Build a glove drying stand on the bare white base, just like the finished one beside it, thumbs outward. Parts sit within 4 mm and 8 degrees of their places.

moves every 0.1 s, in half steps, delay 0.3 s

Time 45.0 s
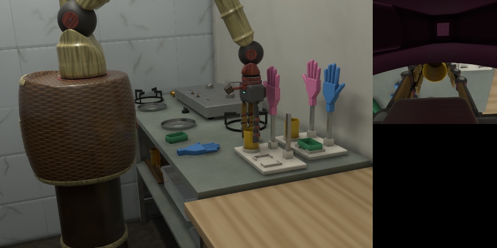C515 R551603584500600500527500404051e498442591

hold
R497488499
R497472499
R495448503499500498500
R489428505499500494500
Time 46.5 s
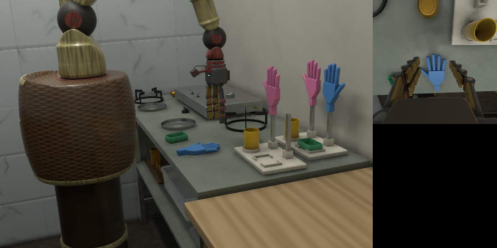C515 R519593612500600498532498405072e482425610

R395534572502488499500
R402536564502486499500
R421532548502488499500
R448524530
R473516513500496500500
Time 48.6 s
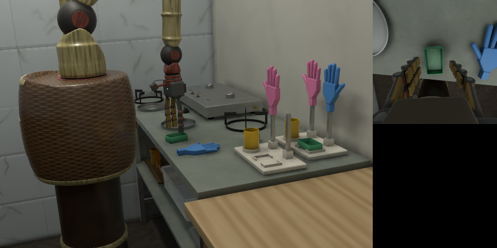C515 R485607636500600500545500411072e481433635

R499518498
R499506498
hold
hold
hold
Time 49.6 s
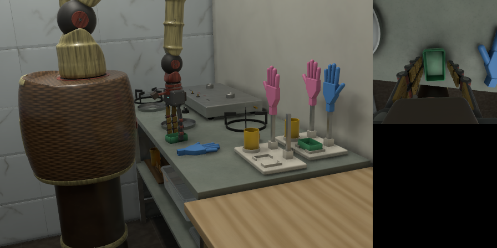C515 R485614636500600500546500411062e485440637

hold
hold
R499494498
R499478498
R503458492501506502500
R524444468501526502500
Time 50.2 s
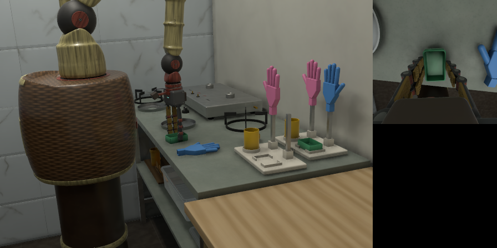C515 R485614636500600500546500411050e485440637

R548438439499548503500
R559442422499554503500
R561452421500550500500
R559460420499546498500
R566466407498550496500
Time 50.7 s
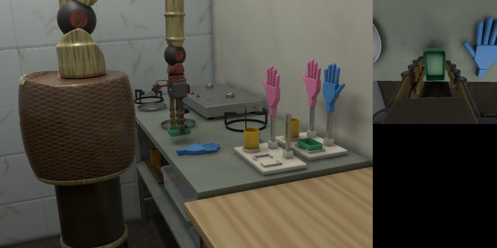C515 R491603628499600499525500403050e482428623

R574472392498554496500
R578482383497556495500
R579490379496556496500
R579494379495556494500
R579496379496556493500
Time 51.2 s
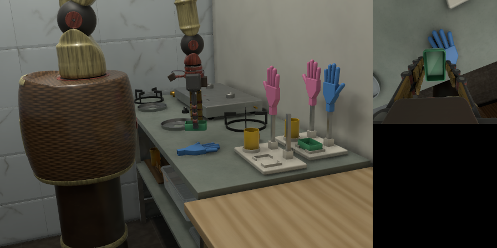C515 R506595608500600500486500401050e482424606

R578500381496558491500
R584504385496560491500
R596512401496564488500
R606522421499564485500
R609532446501560484500
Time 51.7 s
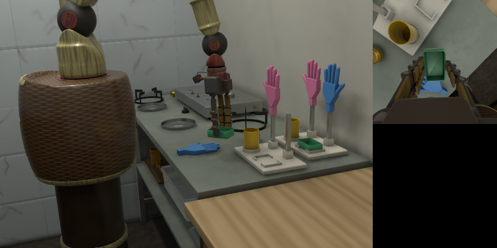C515 R528594574504600496436500423050e486429584

R601534466501552484500
R574528483502538486500
R546516493501524488500
R518506500
hold
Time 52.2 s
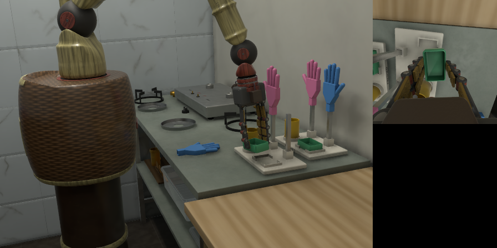C515 R554601557512599493407509465050e495442577

R497498504500500500500
hold
hold
hold
hold
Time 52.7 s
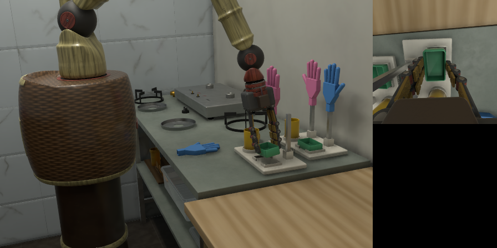C515 R558603556515599492405512472050e496444577

R497496504
hold
R497496504
hold
hold
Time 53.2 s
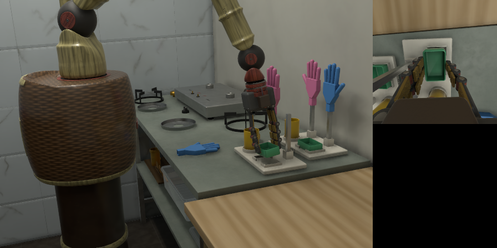C515 R558603557515599492405512472050e496444577

hold
R496498500
R493502499499502498500
R495506498
R496508500
R498508501
R498508501
R499504503501500502500
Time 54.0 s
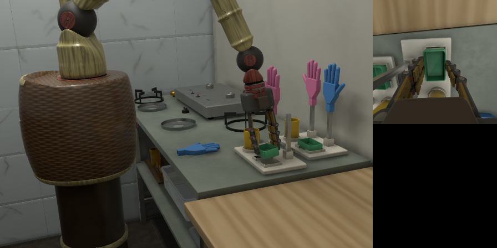C515 R557605556515598492405513473050e496445577

R497502504505500502500
R497502499513498505500
R497504495521498505500
R497502495515500504500
R497500499504500504500
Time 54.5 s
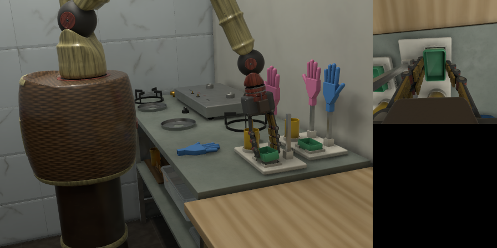C515 R558607557514599494404512473050e497447575

R497500504496500511500
R501502506495500516500
R502506504495500516500
R503506501496500511500
hold
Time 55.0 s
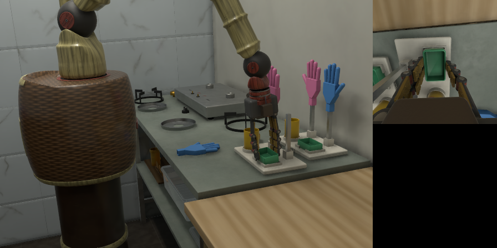C515 R558608556506600502404507473050e500451573

hold
hold
hold
R499496503500500500540
R499496503500500500540
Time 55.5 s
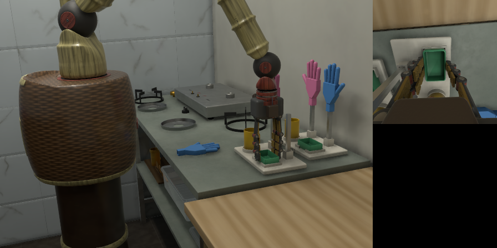C515 R558610556500600500404500473050e501453574

R498496501500500500540
R498496501500500500540
R498496501500500500540
R498494501500500500540
R496480502500500500540
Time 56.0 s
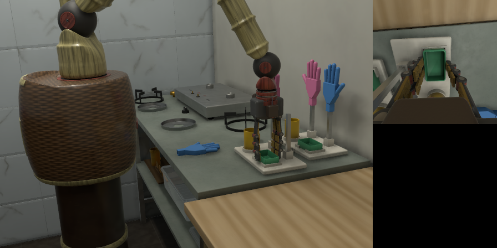C515 R558610556500600500404500473050e501453574

R493460504500498500540
R474430515506488499539
R450412529513474503500
R431406550514456511500
R423418569513440518500
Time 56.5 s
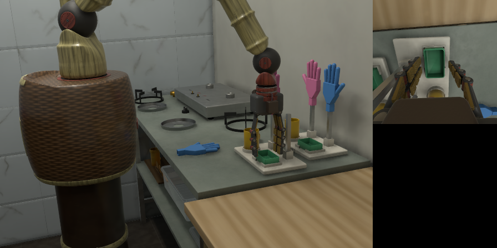C515 R557603557500600501405500470076e498447574

R418444592511424526500
R414472602505414533500
R409500605502410541500
R406518600499410547500
R406534593499414556500
